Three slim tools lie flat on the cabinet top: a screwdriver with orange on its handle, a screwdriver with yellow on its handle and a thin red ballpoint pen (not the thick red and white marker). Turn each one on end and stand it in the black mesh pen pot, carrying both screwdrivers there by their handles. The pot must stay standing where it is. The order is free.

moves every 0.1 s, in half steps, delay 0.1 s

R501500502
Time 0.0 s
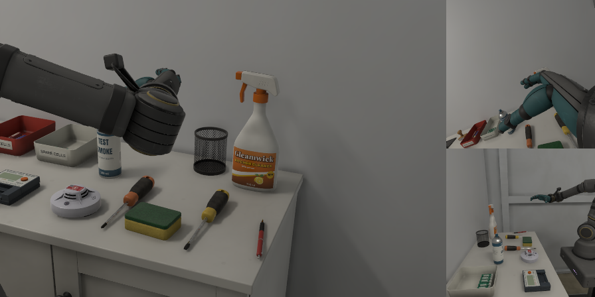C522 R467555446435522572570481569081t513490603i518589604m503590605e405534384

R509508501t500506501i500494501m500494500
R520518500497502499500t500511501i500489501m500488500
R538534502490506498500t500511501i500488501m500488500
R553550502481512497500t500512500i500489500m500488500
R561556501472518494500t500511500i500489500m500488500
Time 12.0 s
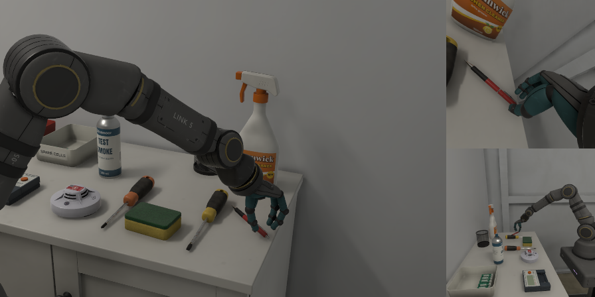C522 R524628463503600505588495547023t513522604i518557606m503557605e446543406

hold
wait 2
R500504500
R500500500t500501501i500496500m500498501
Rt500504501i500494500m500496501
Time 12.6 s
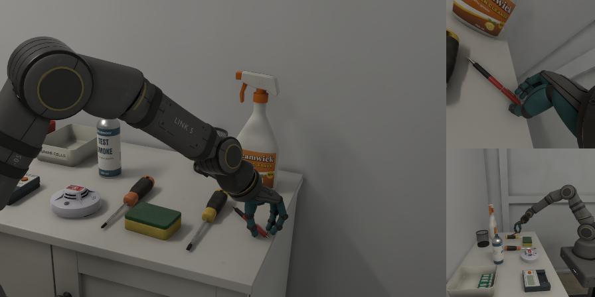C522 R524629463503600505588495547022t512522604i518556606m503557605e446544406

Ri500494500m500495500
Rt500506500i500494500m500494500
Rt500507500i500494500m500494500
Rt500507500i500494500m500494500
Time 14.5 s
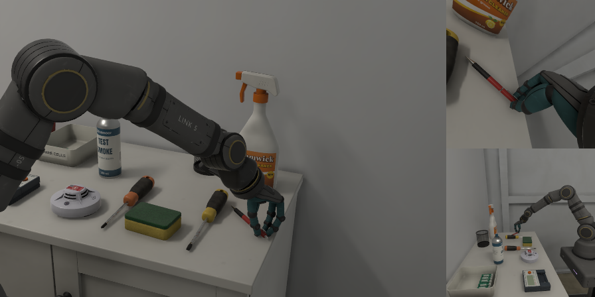C522 R524629463499600500588501547006t513528605i518546605m504547605e448545407

R500504500
R500504500498500501500
hold
Rt501507498
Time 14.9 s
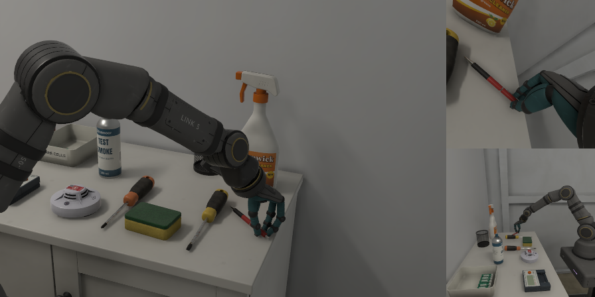C522 R524629463498600499588502547006t512528605i518546606m504547605e448545407

Rm500498499
R500502500t501509498
R500494500t501512497i499494498m500497499
R500484500
R496462502
R490440506i500493497m500496498
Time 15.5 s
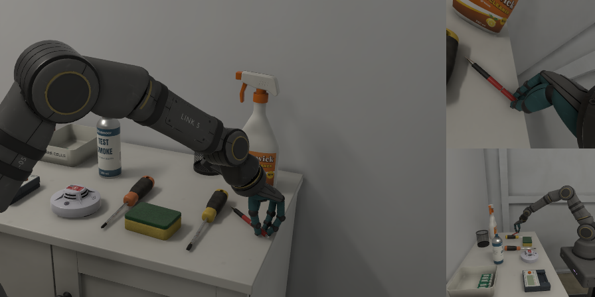C522 R524627463498600499588503547005t512529605i517547606m503547606e448545406

R473422513
R459414521
R452426525
R455446521
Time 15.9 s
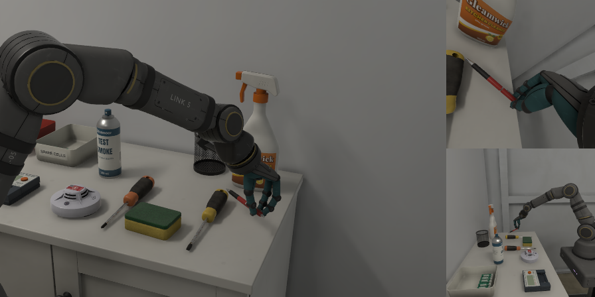C522 R519615465498600499588502547005t512529605i518546605m503547605e441541405

R468468516
hold
hold
hold
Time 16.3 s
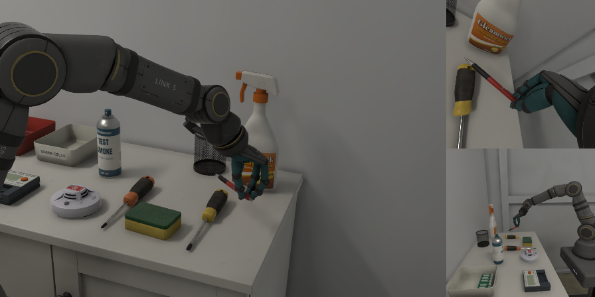C522 R515611467498600499588503547005t512529605i518546605m503547605e438539404

hold
R499484503500498500500
R496464506499498498500
R487436516499492492500
R476416530496486486500
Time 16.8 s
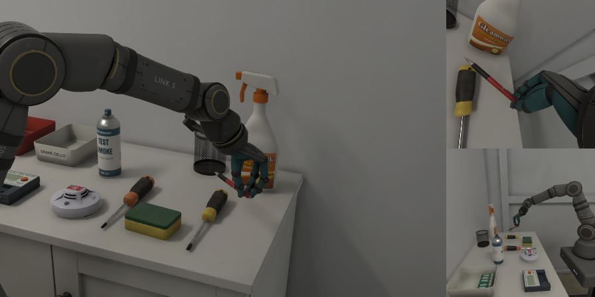C522 R515609468498600499588502548005t512529605i518546605m503547605e437539404

R467410544494478476500
R461412553493470468500
R462420555494466464500
R461430553493464462500
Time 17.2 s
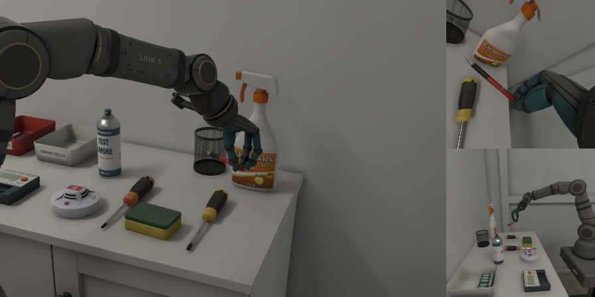C522 R511595474511599496581493558005t512529605i518546605m503547605e431536403

R464436554492462460500
R464442554492462460500
R465446556492462460500
R466448558492464460500
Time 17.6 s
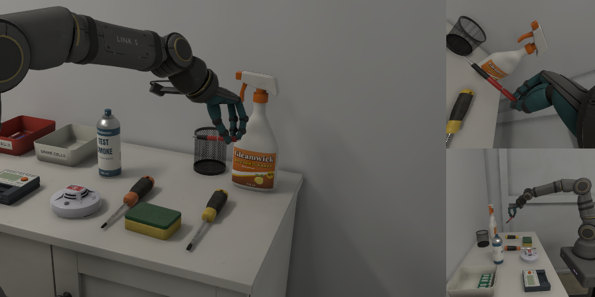C522 R506585482532595496566481573005t512529605i518546605m503547605e426535402

R468448559492464460500
R471448560492462460500
R473450561492462460500
R475452560492462460500
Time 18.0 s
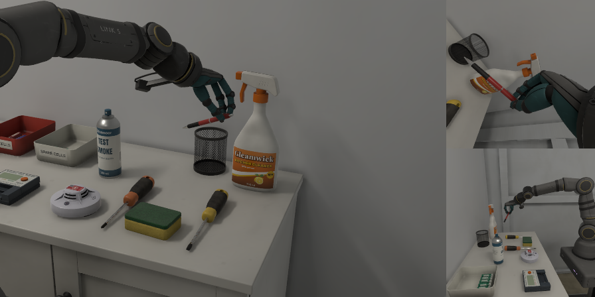C522 R501577491552586501545472585005t512529605i518546605m503547605e425535402

R477454564492462460500
R481454564492462460500
R487454566492462460500
R492458568492464460500
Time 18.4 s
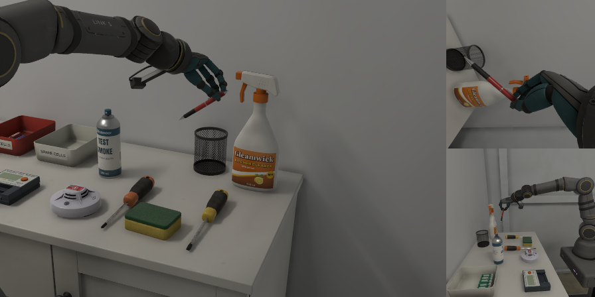C522 R499570501568573509521470593005t512529605i518546605m503547605e425535404

R496460569492464460500
R501462571492462460500
R506466571492462460500t501512496i499495498m500497499e541518526
R513470573492462460500
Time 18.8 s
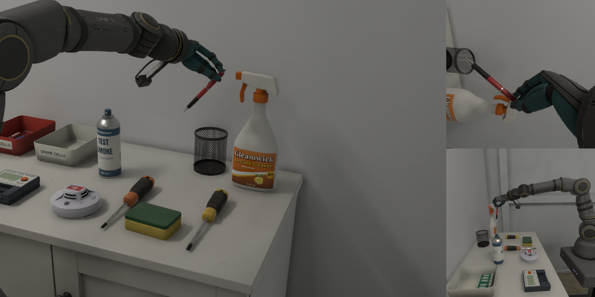C522 R498563512579558520496473596005t512529605i518546605m503547605e429537408

R517478573492462460500
R521486576493462462500
R526500578492462460500
R531518578493464462500
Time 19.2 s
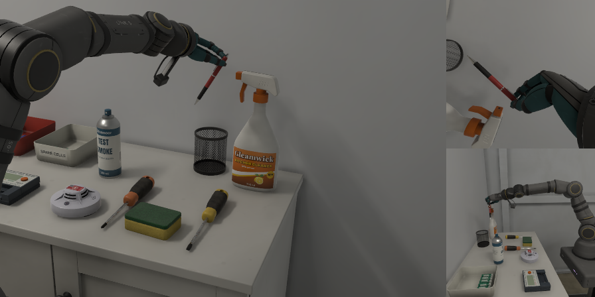C522 R500559524584543534472481594005t513529605i518547606m503547606e439542413

R531546574495466463500
R528572566496470469500
R519580551497478477500
R511574532
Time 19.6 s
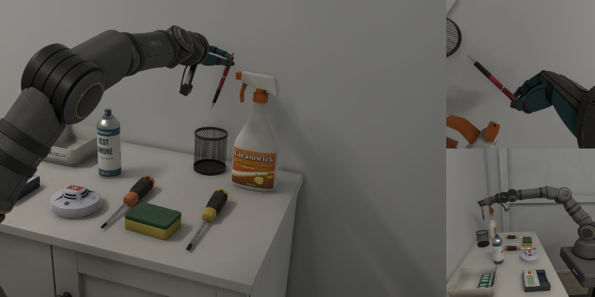C522 R505566536583529548453491588005t513529605i518547606m503547606e450552419

R505548517
R500526506
Rt500510497i500493498
hold
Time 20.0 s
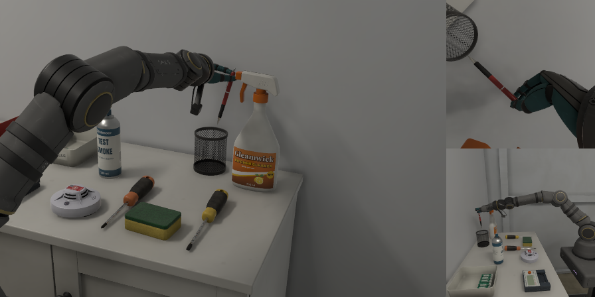C522 R506573539582526551449493586005t513529605i518547606m503547606e449553422

hold
hold
R499514498499500498500
R496534495498498496500
